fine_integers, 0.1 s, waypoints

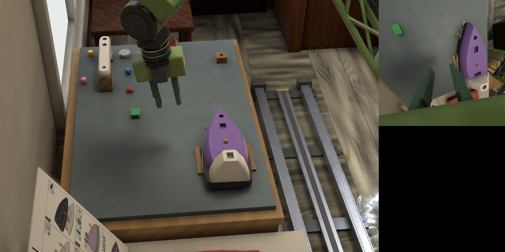R 746 37 142, -15 -8 -99, -80 -57 17, 35. Base. Camera 70 962 1054, 42 -63 -65, -83 -55 0
74563,3719,14171,26582,-13800,-1446,3491,0,0,0

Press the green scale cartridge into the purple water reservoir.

76972,3369,14177,24448,-16682,-1242,3490,20,-17,5
